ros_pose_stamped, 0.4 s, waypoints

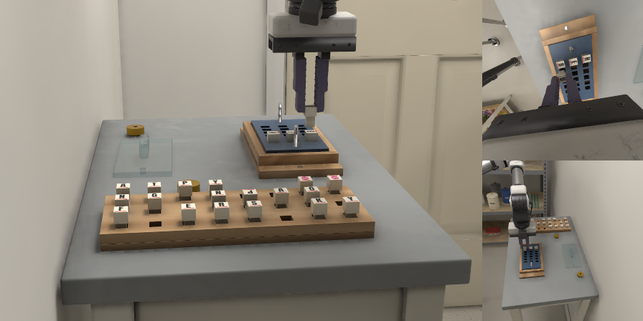R 503 -288 939, 0 0 -100, 93 -36 0, 15. Base. Camera 1052 552 1168, -44 -84 -30, -88 47 0
pose: {position: {x: 0.5032, y: -0.2880, z: 0.9386}, orientation: {x: 0.826, y: 0.564, z: -0.001, w: 0.001}}
gripper: {position: 0.0150}
base: {forward: 0.0000, left: 0.0000, turn_left: 0.000}

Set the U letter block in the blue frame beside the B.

pose: {position: {x: 0.5041, y: -0.2879, z: 0.9206}, orientation: {x: 0.826, y: 0.563, z: -0.001, w: 0.001}}
gripper: {position: 0.0000}
base: {forward: -0.0003, left: -0.0001, turn_left: 0.000}
